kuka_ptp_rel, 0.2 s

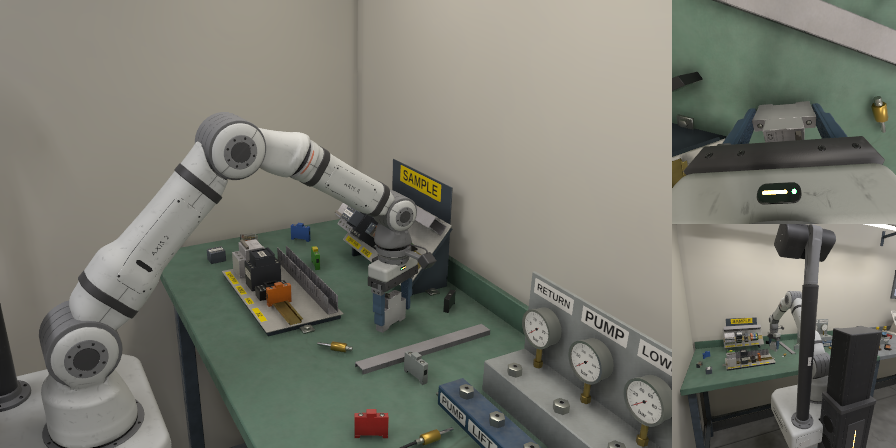R joints -3 38 86 0 55 70, 667 27 913, 1 0 -100, -92 -38 -1, 79. Torso joints 452. Base. Camera 24 -1026 1595, 41 84 -37, 90 -44 -1

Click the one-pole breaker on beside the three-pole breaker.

PTP_REL {A1 -0.22, A2 -1.56, A3 -0.14, A4 -0.04, A5 1.41, A6 0.49}
GRIP(66.8)
